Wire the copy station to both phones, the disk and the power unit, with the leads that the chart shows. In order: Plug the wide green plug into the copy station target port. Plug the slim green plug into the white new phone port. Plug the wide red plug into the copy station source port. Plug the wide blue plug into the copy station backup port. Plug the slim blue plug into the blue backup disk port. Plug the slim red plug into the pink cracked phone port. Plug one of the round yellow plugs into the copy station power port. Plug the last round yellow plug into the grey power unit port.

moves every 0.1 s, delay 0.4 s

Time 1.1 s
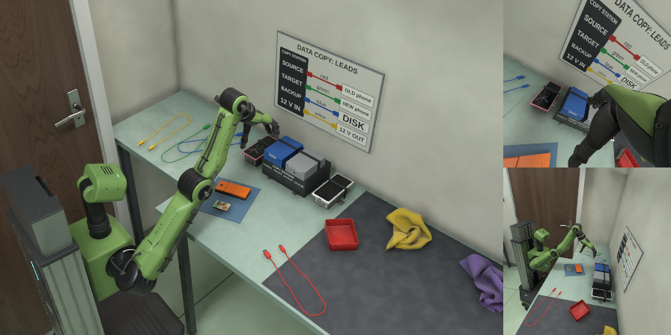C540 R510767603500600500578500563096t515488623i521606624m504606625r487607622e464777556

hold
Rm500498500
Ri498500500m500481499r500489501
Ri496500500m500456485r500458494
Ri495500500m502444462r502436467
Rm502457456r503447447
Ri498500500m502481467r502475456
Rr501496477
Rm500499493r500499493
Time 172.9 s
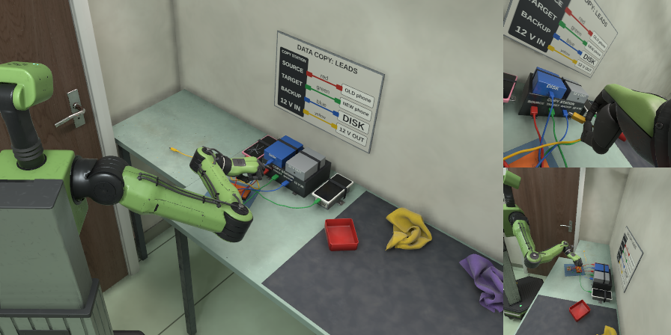C540 R512797583541590517589457514000t517538607i519551608m506545563r490543557e494762500

hold
hold
R505503501501505502500
R511506501502511504500
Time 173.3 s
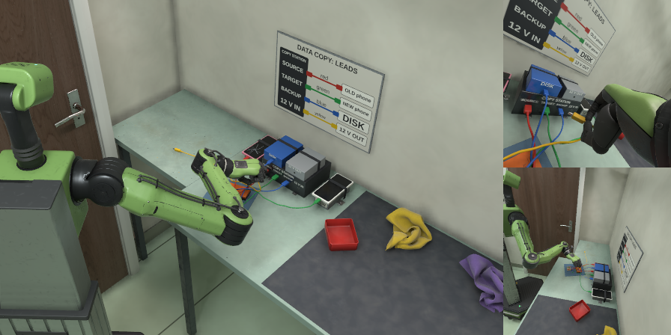C540 R512797583541590516589457514000t517538607i519551608m506545563r490543557e493762501

R516510501502517507500
R518512501502520508500
R520513502503522508500
R521512501503522508500
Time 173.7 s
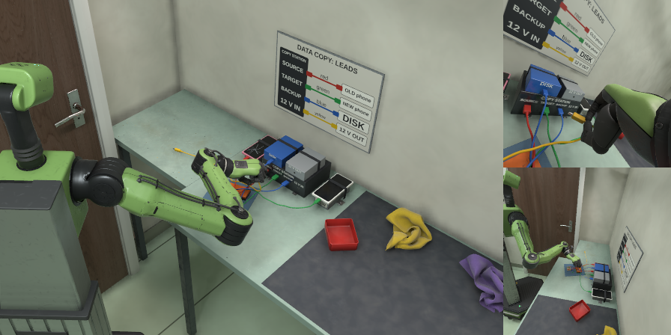C540 R514797583540590515590458509000t517538607i519551608m506545563r490543557e492766502

R521512500503523508500
R520512500503523508500
R520514500503522508500
R520516500502522508500
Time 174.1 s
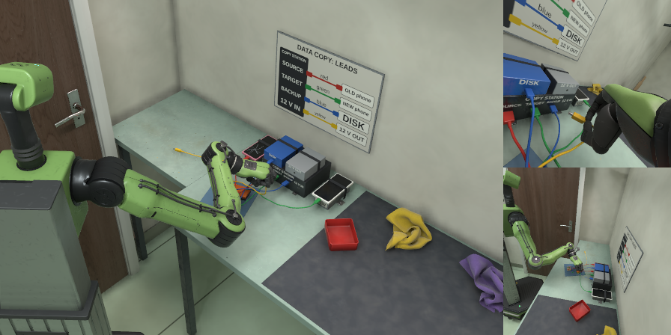C540 R521803584532594508593469481000t517538607i519551608m506545563r490543557e486774512

R518518499502520508500
R516519499502518507500
R512517498502514505500
R508514498502510504500
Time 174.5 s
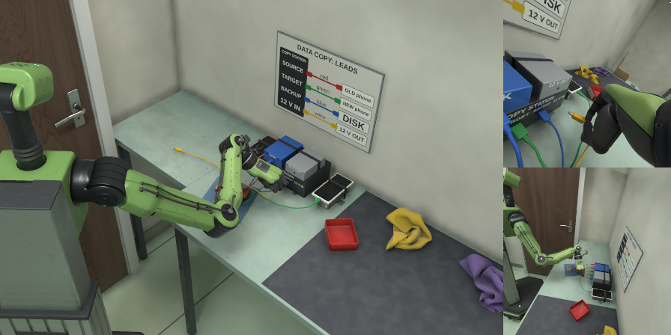C540 R529808584522597503585482451000t517539607i519551609m506545563r490543557e482776524

R504508499501506502500
hold
hold
hold
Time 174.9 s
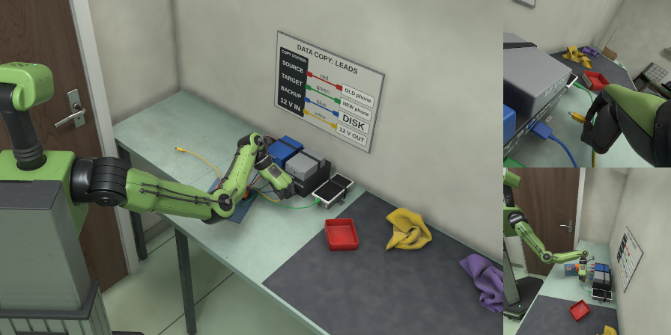C540 R535816584513599501573492432000t517539607i519551609m506545563r490543557e479775533

hold
hold
hold
R501500501
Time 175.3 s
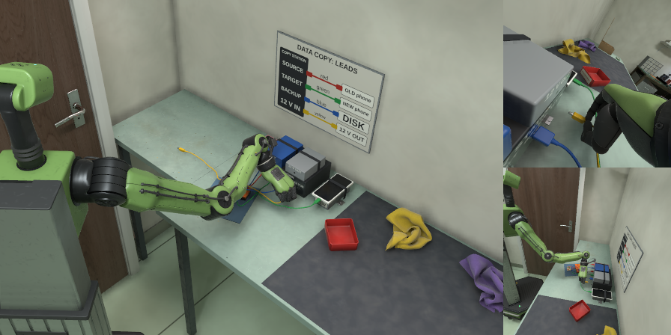C540 R535817583511599502570493429000t517539607i519551609m506545563r490543557e479774534

R503500502500499501500
R504500504500499502500
R504500504500499502500
R504501504500499502500
R504501504501499502500
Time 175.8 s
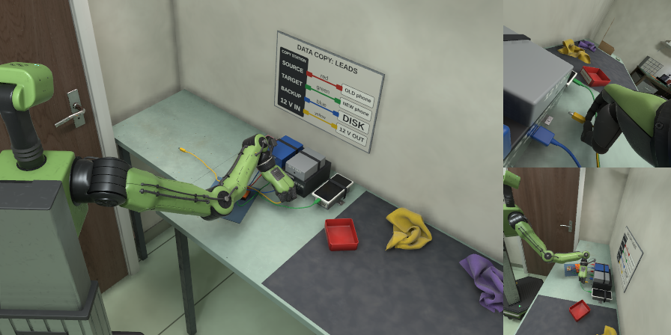C540 R536818584511599502570493429000t517539607i519551609m506545563r490543557e479774534

R504500505501499502500
R504499505501500502500
R504500504501500501500
R504500504502500501500
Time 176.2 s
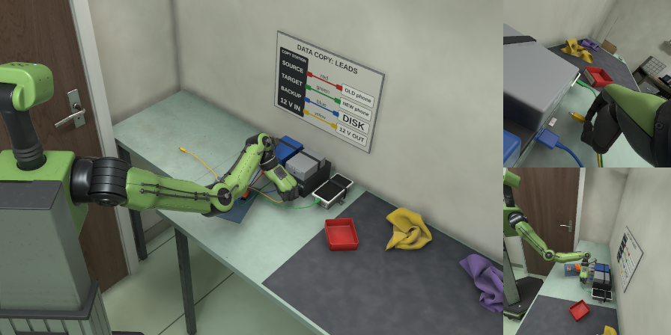C540 R537818585508600502572496430000t517539607i519551609m506545563r490543557e479772537

R504500504502500501500
R504499505502500502500
R504500505
R504500504502500502500
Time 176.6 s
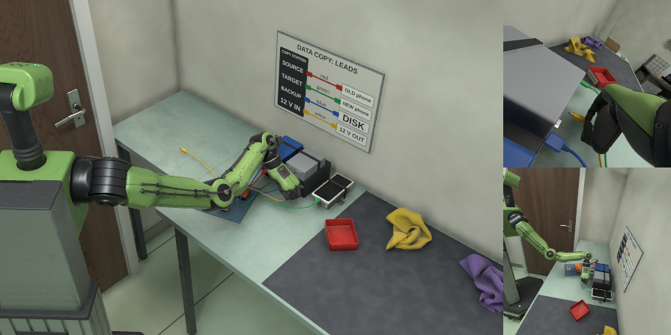C540 R539818587505600504572499431000t517539607i519551609m506545563r490543557e479770539

R504500505502500502500
R505499505502500502500
R506499506502500501500
R507499507503499501500
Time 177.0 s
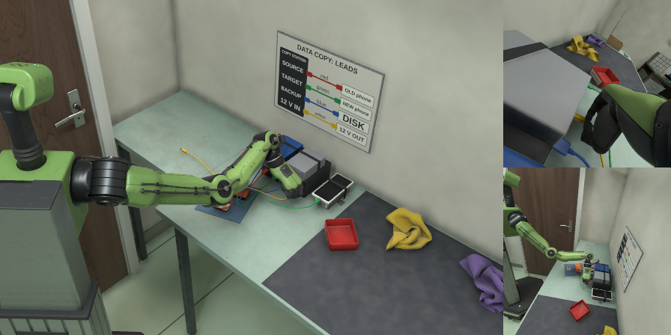C540 R540818589503600506572502431000t517539607i519552609m506545563r490543557e479768542

R507500508503499502500
R506500507503500502500
R505499508503500501500
hold
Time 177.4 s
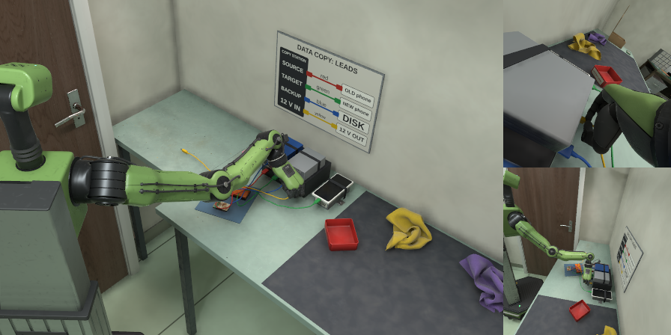C540 R542818590500600509572506431000t516539607i519552609m506545563r490543557e479766544

R502503502499500500500
hold
hold
hold
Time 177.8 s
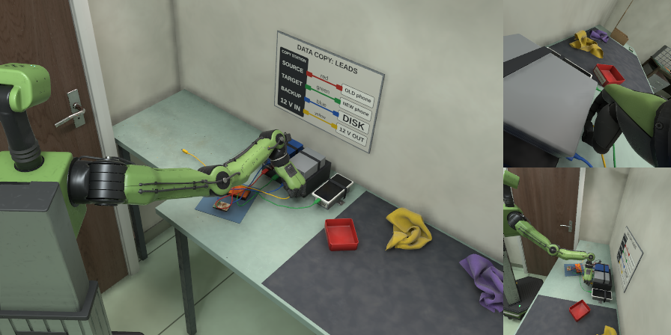C540 R542818591497599511571510430000t515539607i519552609m506545563r490543557e479764547

hold
hold
R501502502500500500500
hold
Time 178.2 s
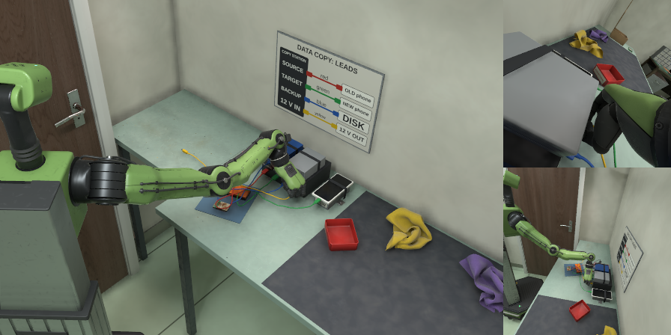C540 R542818591497600510571509430000t515539607i519552608m506545563r490543557e478764546

hold
hold
Rt505520486i505481485r500500499
Rt504512492i503490491m500500502r500499502
Rt503500498i500503497m500499507r500498506
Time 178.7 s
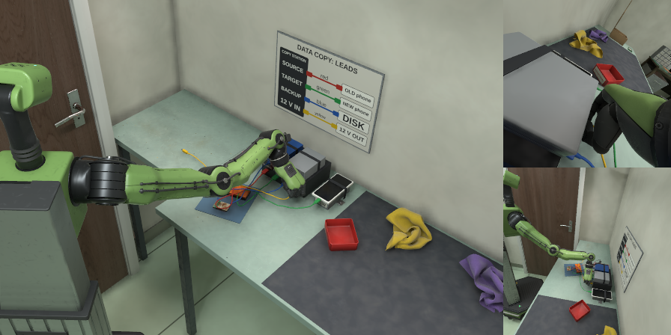C540 R542818591498600510571508430000t515539607i519551608m506545563r490543557e478764546

Rt502493501i499510499r500498507
Rt503491502i499511500r500498507
Rt502491503i499510501m500500502r500500505
R501500500t503494501i499504501m500500502r500500503
Rt501499499i500500501m500500502
Rt500501499i500498500m500500504
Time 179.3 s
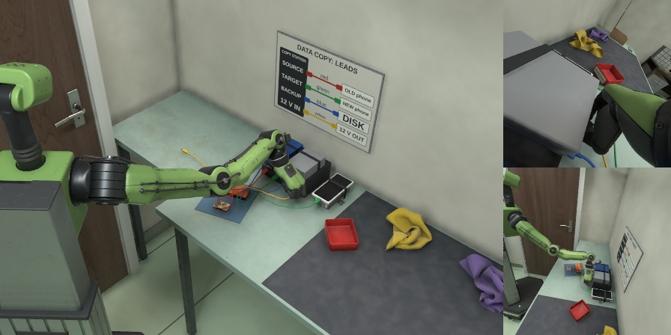C540 R542819591497600510571509430002t516535606i518560607m506544570r490540563e478764546

Rm500500502
Rm500500502
hold
hold
